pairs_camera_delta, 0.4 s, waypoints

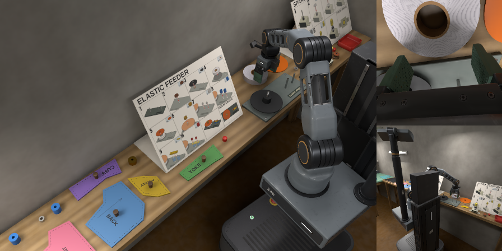R 338 -228 1602, 0 66 75, 72 -52 46, 94. Base. Camera 1906, 0 -66 -75

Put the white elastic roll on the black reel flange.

position x=+0 y=+24 z=+26 rotation rx=+0.2 ry=+0.0 rz=+0.0 | base forward=+0 left=+0 turn_left=+0.0
